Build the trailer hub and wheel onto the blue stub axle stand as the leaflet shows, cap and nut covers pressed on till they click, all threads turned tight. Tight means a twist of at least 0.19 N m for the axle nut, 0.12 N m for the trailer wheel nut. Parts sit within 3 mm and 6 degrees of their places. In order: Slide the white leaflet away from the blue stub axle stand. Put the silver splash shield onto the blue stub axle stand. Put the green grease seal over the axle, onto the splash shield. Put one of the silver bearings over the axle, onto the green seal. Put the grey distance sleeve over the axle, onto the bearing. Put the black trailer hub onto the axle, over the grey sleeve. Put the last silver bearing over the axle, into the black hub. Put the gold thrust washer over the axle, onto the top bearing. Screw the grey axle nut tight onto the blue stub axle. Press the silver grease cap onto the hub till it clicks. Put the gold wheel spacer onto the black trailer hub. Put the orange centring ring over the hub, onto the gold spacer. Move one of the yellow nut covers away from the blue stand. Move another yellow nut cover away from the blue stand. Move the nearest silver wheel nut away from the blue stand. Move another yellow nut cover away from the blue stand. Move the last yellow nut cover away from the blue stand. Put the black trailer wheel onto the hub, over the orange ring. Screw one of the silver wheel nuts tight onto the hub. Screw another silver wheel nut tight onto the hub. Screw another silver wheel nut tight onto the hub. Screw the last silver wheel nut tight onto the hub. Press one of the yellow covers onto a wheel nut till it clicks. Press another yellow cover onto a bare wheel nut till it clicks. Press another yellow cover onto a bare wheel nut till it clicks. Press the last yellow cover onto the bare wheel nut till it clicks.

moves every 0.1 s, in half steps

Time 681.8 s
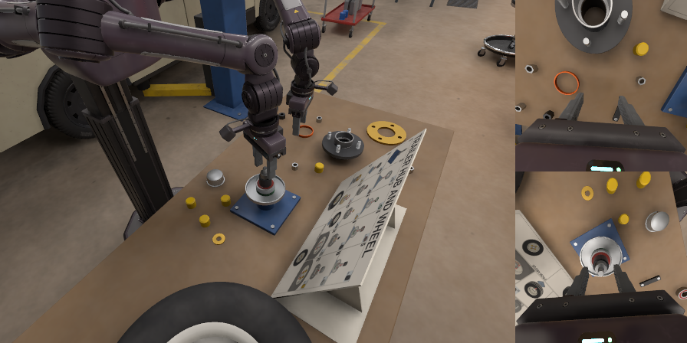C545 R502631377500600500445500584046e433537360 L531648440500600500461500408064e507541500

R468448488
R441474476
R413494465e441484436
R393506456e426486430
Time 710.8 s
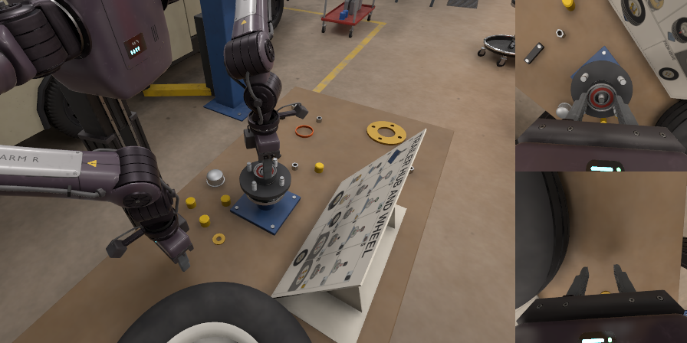C545 R451654327500600500426500567046e391549302 L502632377500600500519500402043e497533446

hold
hold
hold
L498500504
L498504504
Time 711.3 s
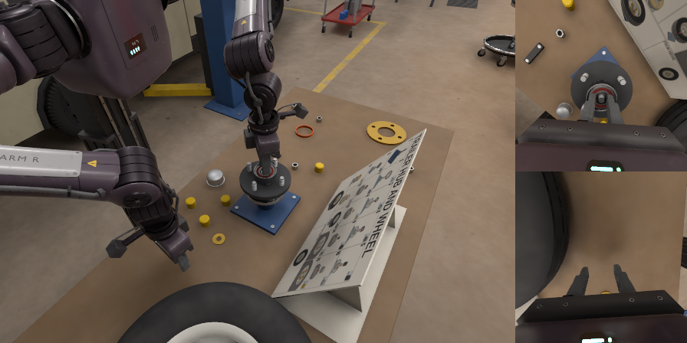C545 R451654327500600500426500567046e391549302 L502632377500600500519500402020e497533446

L498508504
L499510502
L499510502
hold
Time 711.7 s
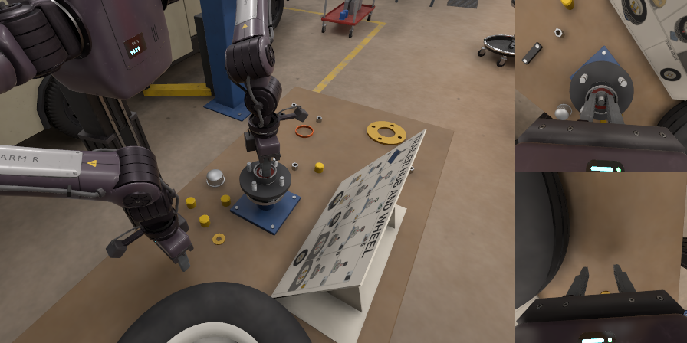C545 R451654327500600500426500567046e391549302 L502634377500600500519500402020e497534445

L498502504
L498496504
L498488504
L498482504
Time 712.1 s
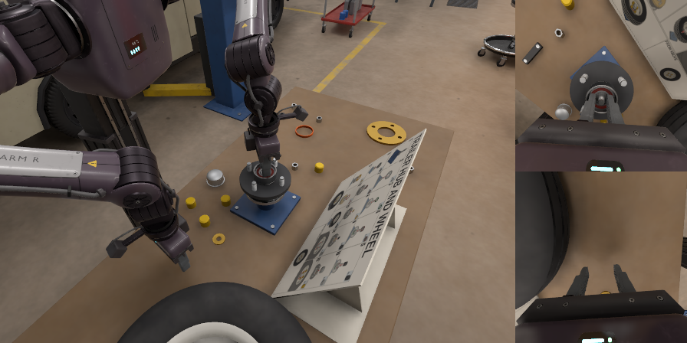C545 R451654327500600500426500567046e391549302 L502633377500600500519500402020e497534446

L497482503498500499530
hold
hold
L501498503
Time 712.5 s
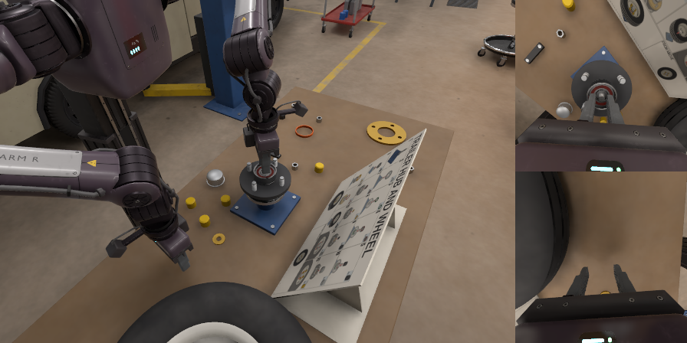C545 R451654327500600500426500567046e391549302 L502631377500600499519499402020e498533447

hold
hold
hold
hold
R511492518500500500503 L498478504
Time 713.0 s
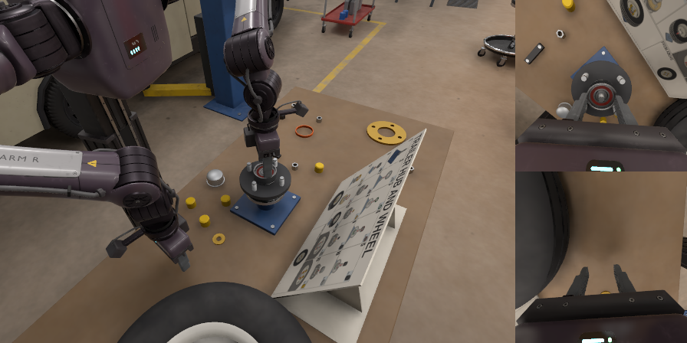C545 R451654327500600500426500567046e391549302 L502631377500600500519500402050e498533447

R527488536500500500506 L499460508
R548496559 L502460529
R562510576 L503468556
R563520579 L508476585e522472569
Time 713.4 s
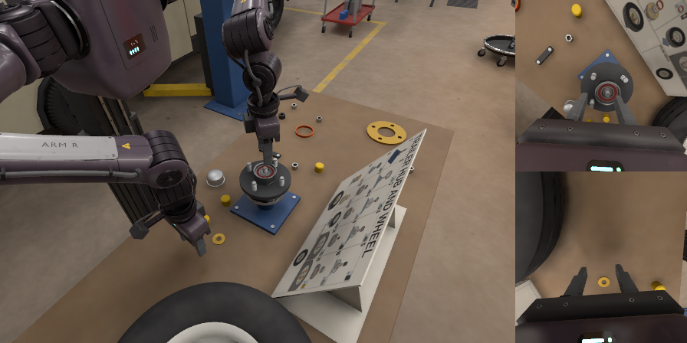C545 R461654338500600500426500567052e407549302 L503623383500600499519499402050e500528454

R555526569 L510484605
R538524548e571508519 L508492613
R518522528 L505496614502500501500
R506512511 L506502613
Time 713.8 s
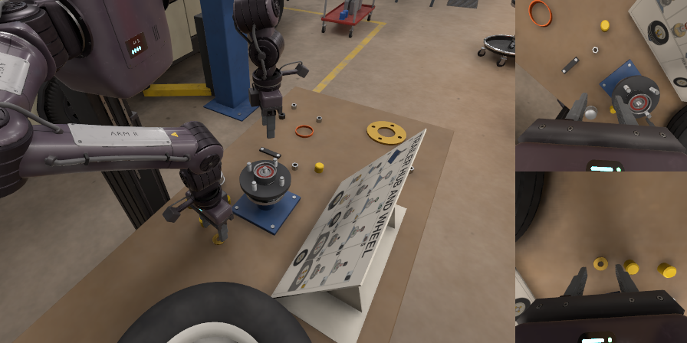C545 R470659349500600500426500567052e424551306 L505621403500600499519499402050e504523476

L509506612
L511508612e493500598
L512512611e488502595
L509518603e485508587
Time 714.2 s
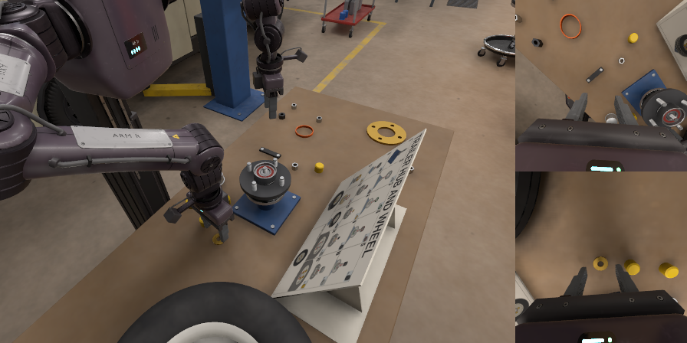C545 R470660349500600500426500567052e424551306 L507623427500600500519500402050e503523498

R499500502 L507522591
L504524563
L502522534
L501512513
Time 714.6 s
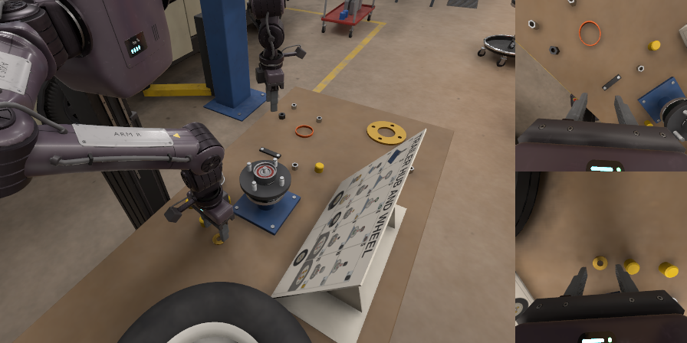C545 R470660349500600500426500567052e424551306 L509628445500600500519500402050e500527511

hold
L497500501
hold
hold
hold
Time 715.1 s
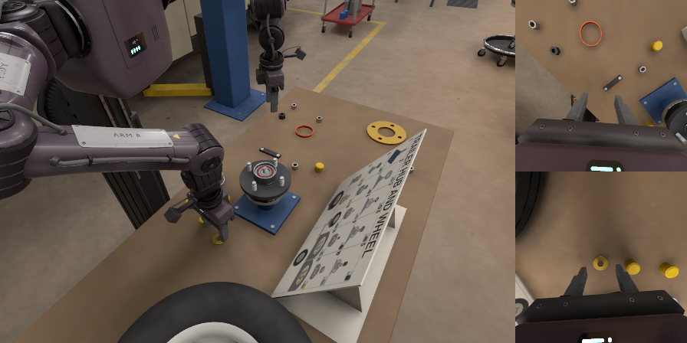C545 R470660349500600500426500567052e424551306 L509629445500600500519500402050e500527511

R499498502
R501498503
hold
hold
hold
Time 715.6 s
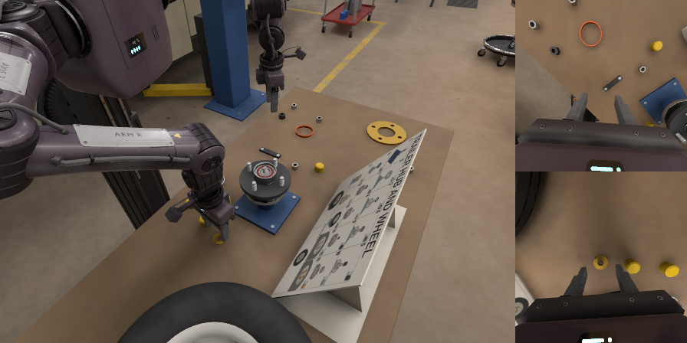C545 R470660349500600500426500567052e424551307 L509629445500600500519500402050e500527511

R498518499
R496538498
R498540499
R498530499
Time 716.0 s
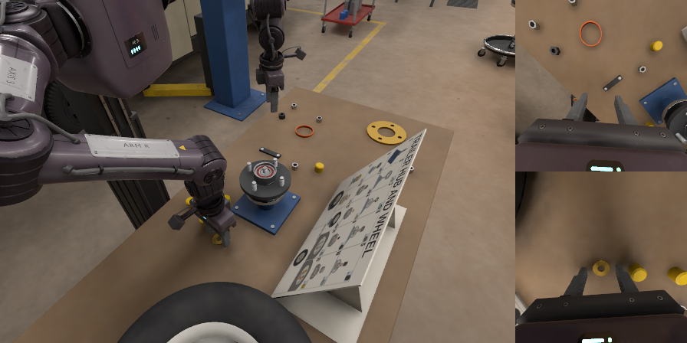C545 R470667349500600500426500567052e426554307 L509629445500600500519500402050e500527511

R497516501
L497498501
hold
R497500501500502500470
hold
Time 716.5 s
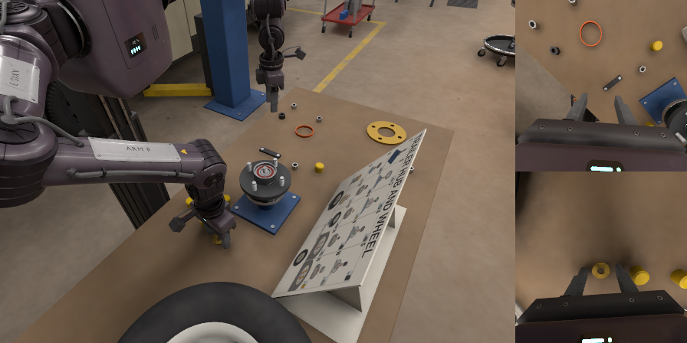C545 R470669349500600500427500568052e426555308 L509629445500600500519500402050e500527511

hold
hold
hold
hold
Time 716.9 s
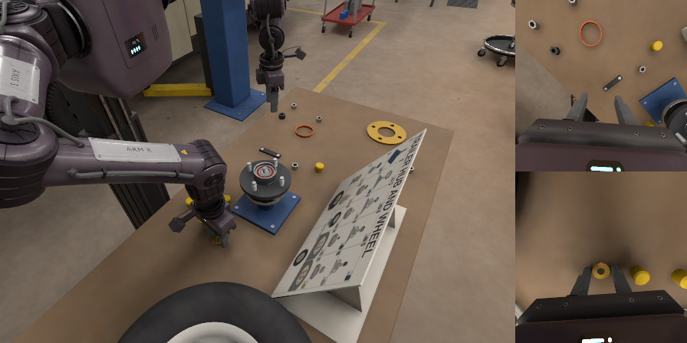C545 R470669349500600500427500568034e426555308 L509629445500600500519500402050e500527511

hold
hold
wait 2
R499474502
R499448502
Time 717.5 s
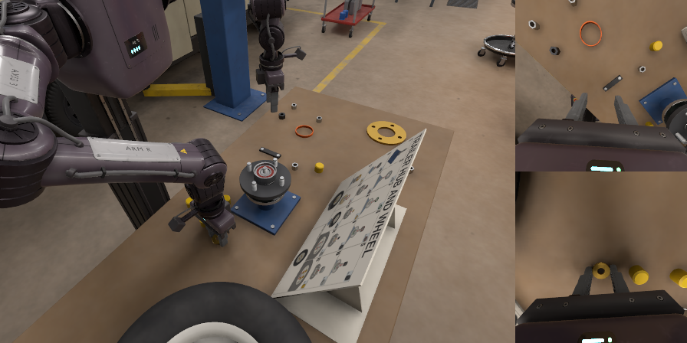C545 R470667349500600500427500568033e426555307 L509629445500600500519500402050e500527511

R503420503e485462489
R507400510500500500500e492456494
R516392518e500452500
R528394526
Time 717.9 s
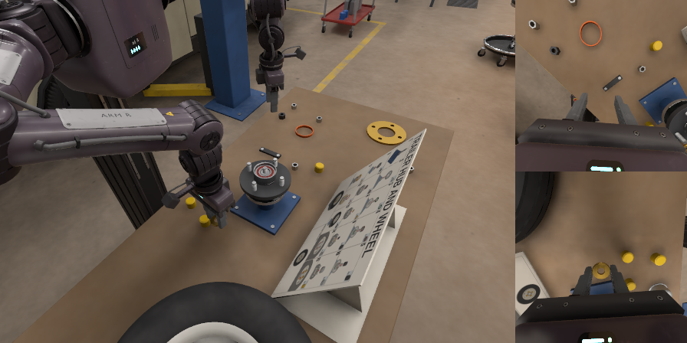C545 R472647351501600501427500568033e423545306 L509629445500600500519500402050e500527511

R540402538
R551410547e558440533
R560424556e571428547
R568436564e574440555
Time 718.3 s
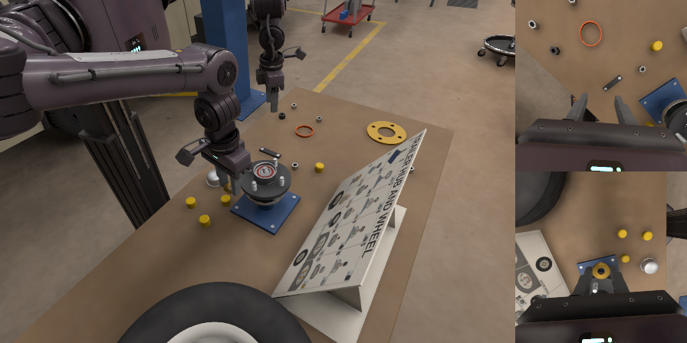C545 R483627360500600500427500568033e433533312 L509629445500600500519500402050e500527511

R573456568e576464561
R572476565e573482562
R559500553
R540520538
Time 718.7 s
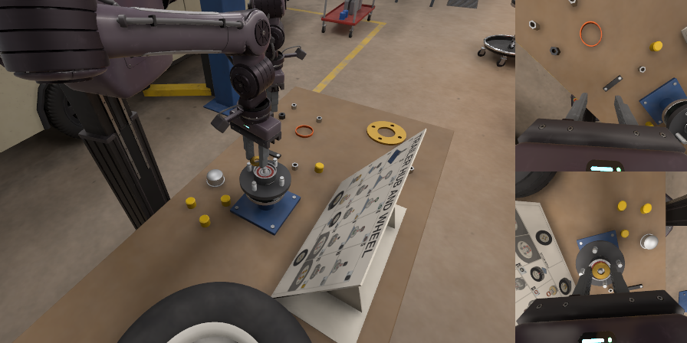C545 R499622374500600500427500568033e449528325 L509629445500600500519500402050e500527511

R520532520
R505532504
R496520498
R496506498
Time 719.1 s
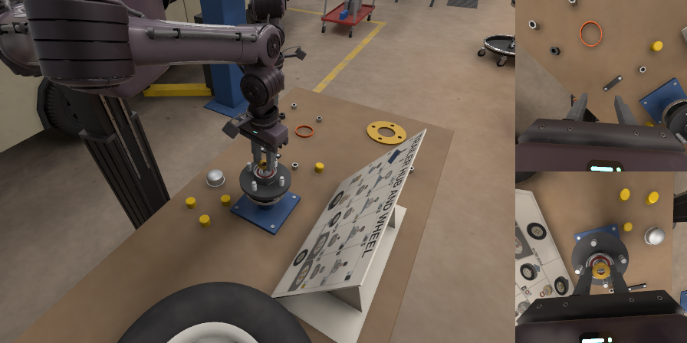C545 R501628377500600500427500568033e452532328 L509629445500600500519500402050e500527511

hold
hold
R500504500
R503508499
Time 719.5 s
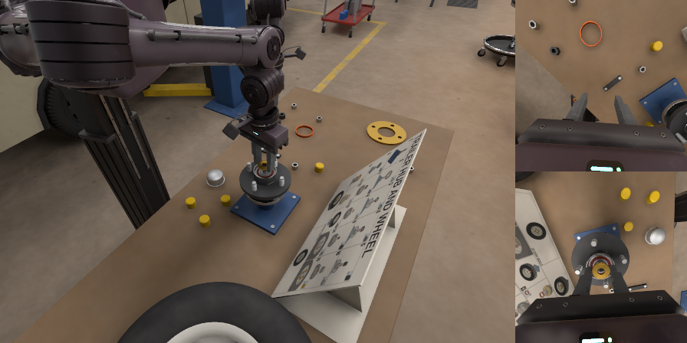C545 R502629377500600500427500568033e452532328 L509629445500600500519500402050e500527511

R501512498
R498514499
R498512499
R498506499
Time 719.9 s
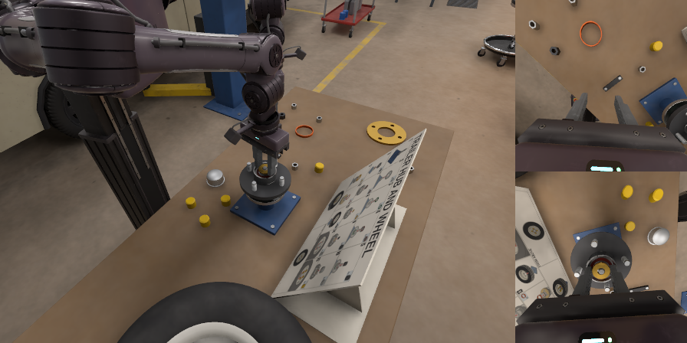C545 R502632376500600500427500568033e453534328 L509629445500600500519500402050e500527511

R498502499
hold
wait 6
R496500498500500500511
hold
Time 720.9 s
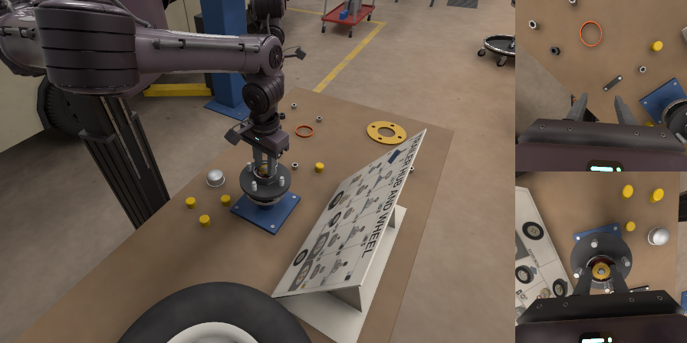C545 R502632376500600500427500568033e453534328 L509629445500600500519500402050e500527511

hold
hold
R498498499
hold
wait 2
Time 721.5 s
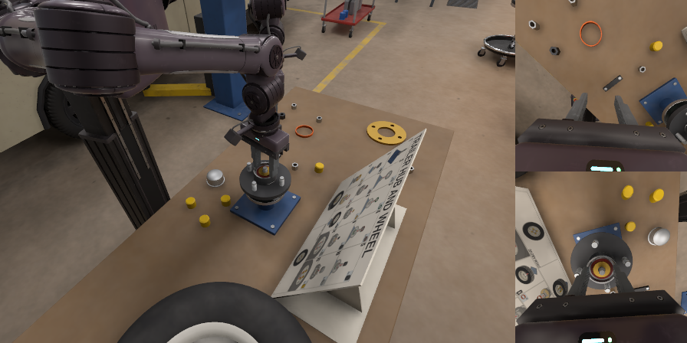C545 R502632376500600500427500568044e453534328 L509629445500600500519500402050e500527511

R497476501 L503496519500496500497
R495456498 L509496539500490500500
R481458485e477474483 L515512564500484500500
R461472465 L521530584500478500500
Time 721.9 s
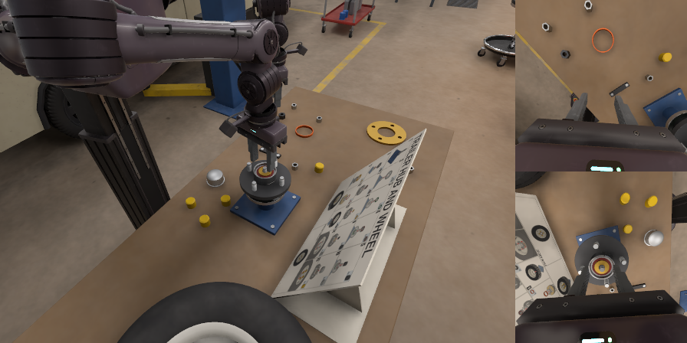C545 R499625374500600500427500568044e450530326 L512631456500600500528500404048e497528518

R438490439 L522544591500476500500e467550573
R419508422 L522550591501476498495e463558567
R412520414 L521558589501474498500e464560556
R412524412 L520562582500474500500e465554548
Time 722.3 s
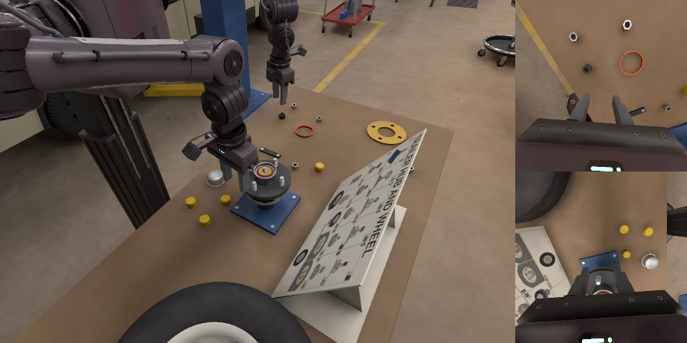C545 R483627357500600501427500568044e433531313 L517643475500600499546500411042e489540534

R413528415 L518564572500476500500e476544529
R414536418 L515564559501480498500e485538518
R416540418 L510550537501484498500e495528506
R418544419 L503534517501490498500
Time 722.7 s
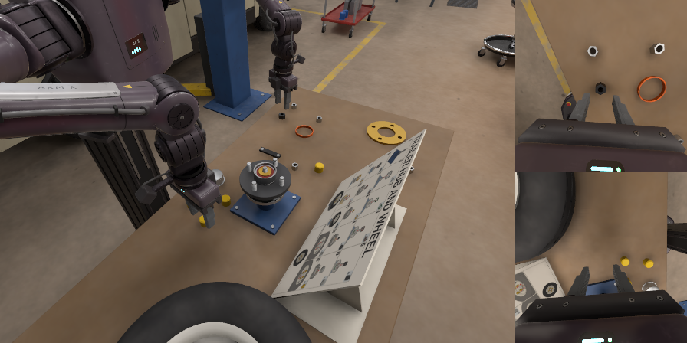C545 R467634341500600501427500568044e409538303 L520655486500600500557500418042e484548539

R424550426 L500516504
R434554437 L498504499
R455548458 L498500499500500500500
R477536479498500499500
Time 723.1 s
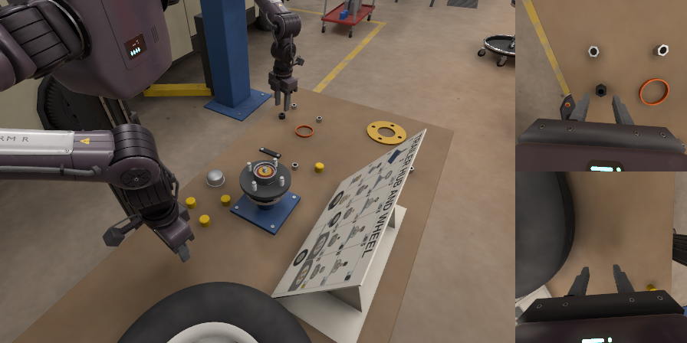C545 R453645327500600501427499568044e391546302 L520657486500600500559500419042e484549539

R490520493
hold
hold
hold
hold
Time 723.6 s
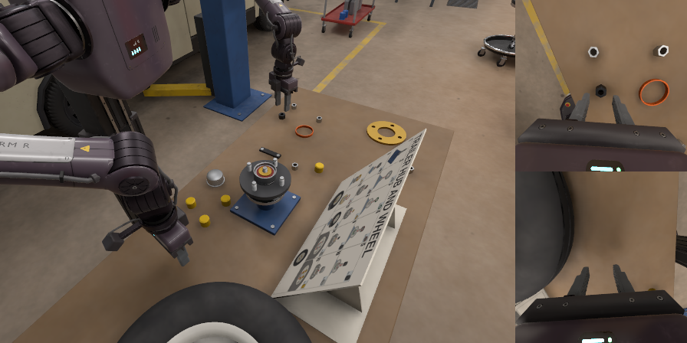C545 R452648327500600500427500568044e390547302 L520657487500600500559500419042e484549539

hold
L498498499
R501498503 L499498497
hold
hold
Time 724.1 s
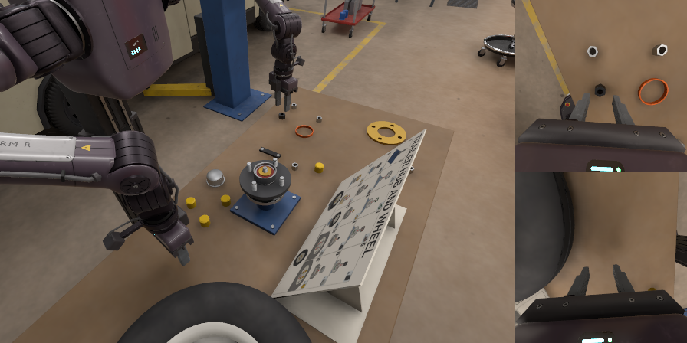C545 R452648327500600500427500568044e390547302 L521657486500600500559500419042e485549539

hold
L497514503500496500500
L498530504500492500500
L498538504500492500500
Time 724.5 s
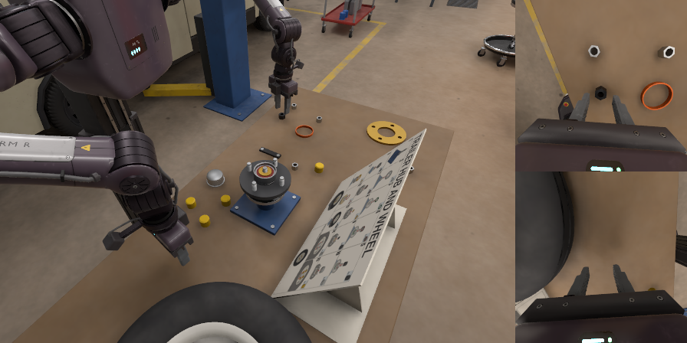C545 R452648327500600500427500568044e390547302 L520661487500600500562500421042e485550538

R498500499 L498536504
L497530501500498500500
L497524501
L499512502
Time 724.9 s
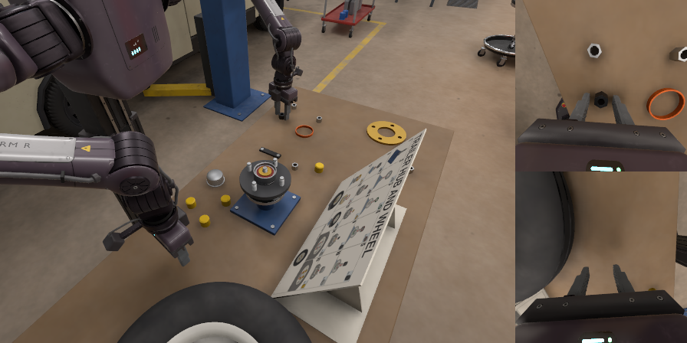C545 R452648327500600500427500568044e390547302 L520668487500600500563500422042e487553536

hold
hold
L497498501500500500470
hold
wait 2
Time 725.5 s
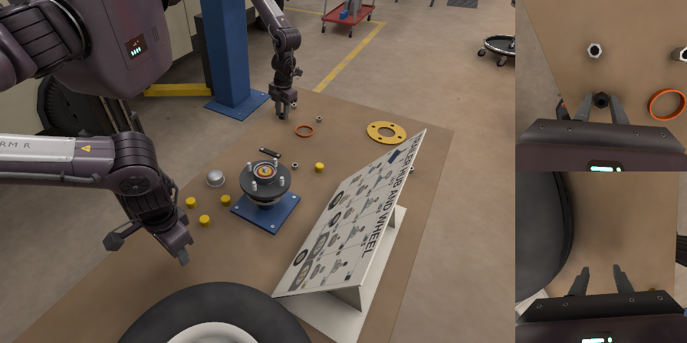C545 R452648327500600500427500568044e390547302 L520668487500600500563500422025e487553536

hold
hold
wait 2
L498476499
L498450495498496499500
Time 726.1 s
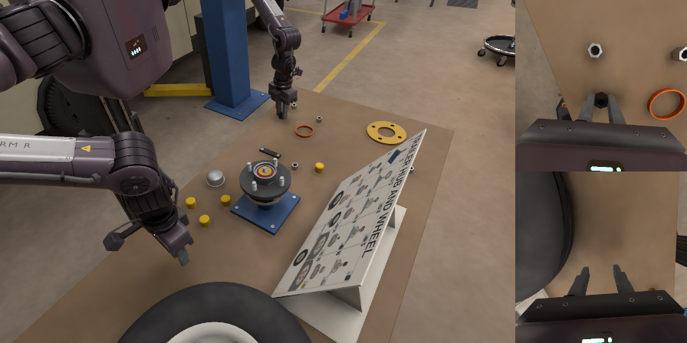C545 R452648327500600500427500568044e390547302 L520667487499600500563501422023e487552536

R497498501 L495432476500484500500
L490426454500470500500
L487428426500462500500
L483436407502458501500
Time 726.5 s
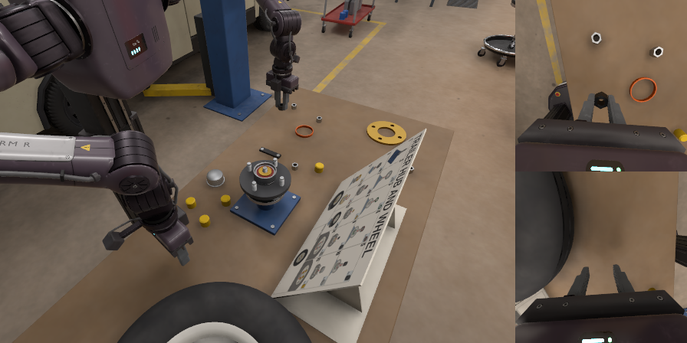C545 R452648327500600500427500568044e390547302 L519651477500600499577499436023e487549536

L482442398502456501500e554482439
Re502506501 L481446395500454500500e556480429
L480450394500454500500e552478418
L478454393500456500500e548466412
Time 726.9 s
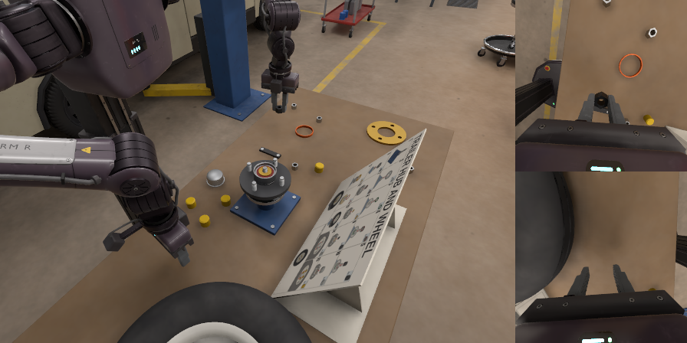C545 R452648327500600500427500568044e389548302 L515639454500600501594500466023e499545521

L479454392497456501500e541446400
L480458392499454502500e532440389
L481462391500454500500e523456390
L479464390500454500500e514466390
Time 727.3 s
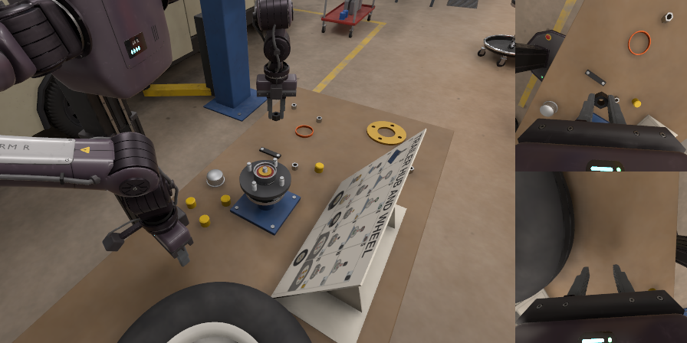C545 R452648326500600500427500568044e389548302 L511630430500600501600500499023e506534498

L479464390498456499500e505470392
L481468391498456499500e495472390
L479472390498454499500e488484389
L480474388498456499500e479484390
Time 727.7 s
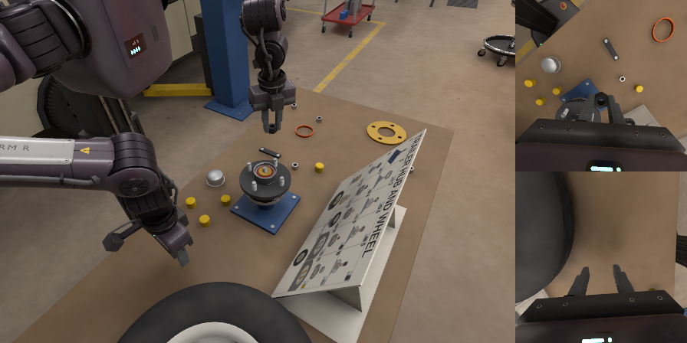C545 R452648326500600500427500568044e389548302 L507623405500600501594500533023e506528474

L480480388500456500500e471492388
L482488393500458500500e468508396
L482504413498464499500e472524415
L487516437498472499500e477528435
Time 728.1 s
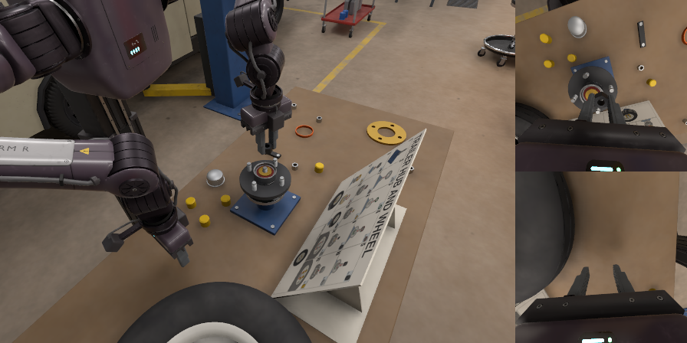C545 R452648326500600500427500568044e390548302 L503621381500600501580499560023e499529452

L493526466498482499500
L498530490498492499500
L499520502
hold
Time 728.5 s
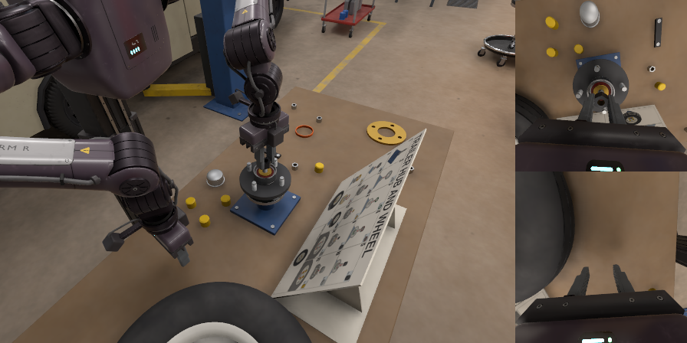C545 R452648326500600500427500568044e390548302 L503627376500600500574500567023e498533447

hold
L497498503
hold
hold
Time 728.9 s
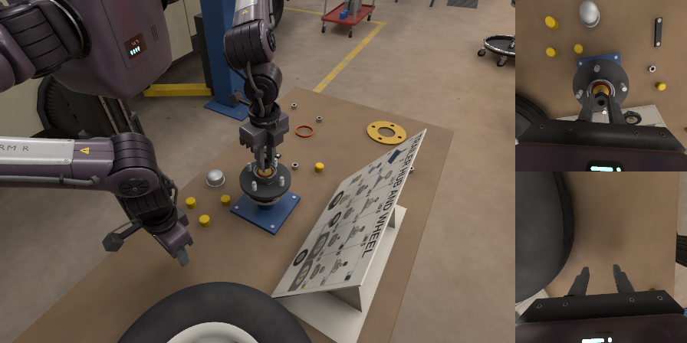C545 R452648326500600500427500568044e390548302 L502627376500600500574500567023e498533447

L499498506
hold
hold
hold
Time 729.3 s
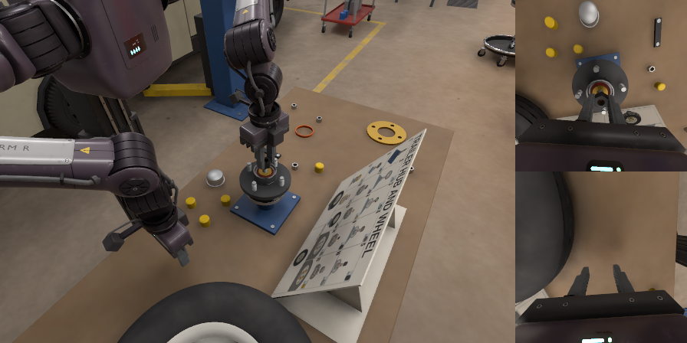C545 R452648326500600500427500568044e390548302 L503627377500600500575500567023e498533447

L494504504
L493508506
L496512505
L498514504
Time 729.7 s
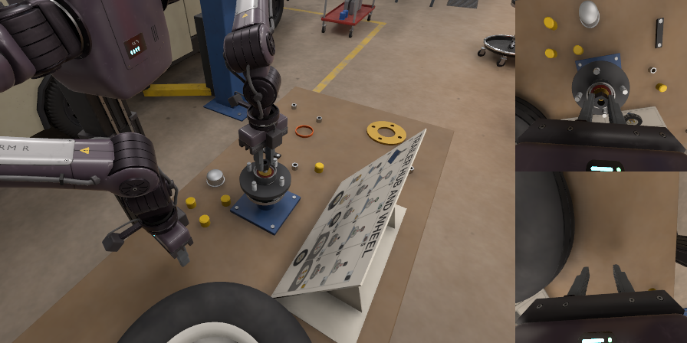C545 R452648326500600500427500568044e390548302 L502629377500600500574500567023e498534447

L498510504
L498504504
hold
hold
L498502504500546500500
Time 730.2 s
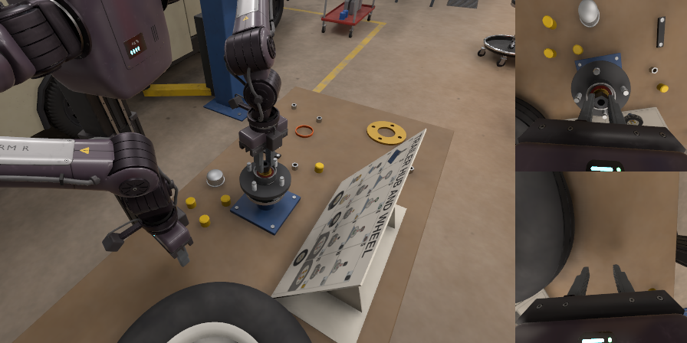C545 R452648326500600500427500568044e390548302 L502630377500600500577500563023e498535447

L498502504500592500500e486474487
L498502504500610500500
L497502503500612500500
L497502503500612500500e482472485
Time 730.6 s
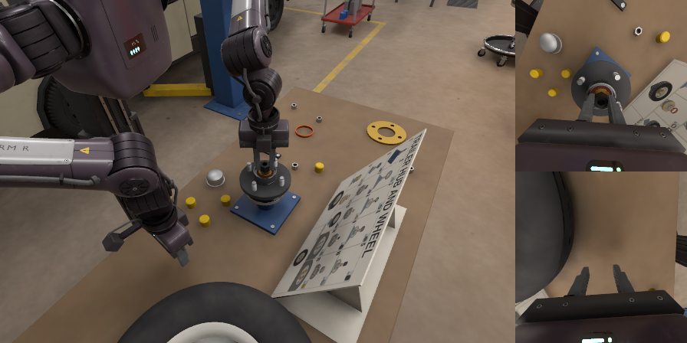C545 R452648326500600500427500568044e390548302 L502630377500600500599500487023e496529445

L497502503500612500500
L497502503500610500500e488486488
L497502503500610500500e496500494
L497502503500612500500e501508498
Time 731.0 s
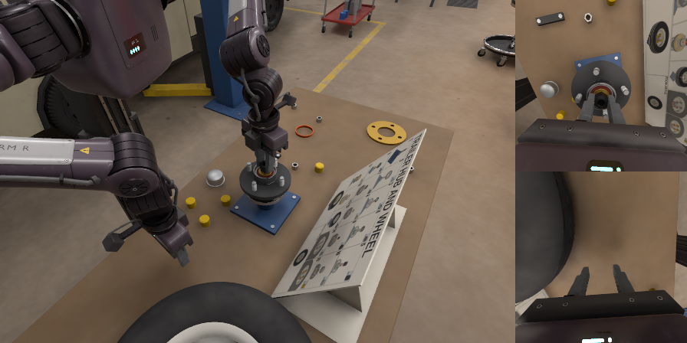C545 R452648326500600500427500568044e390548302 L502630377500600500557500417023e493525444

L497502503500612500500e500508496
L497502503500610500500e498504495
L496502505500610500500e496500494
L496502505500610500500e498504495
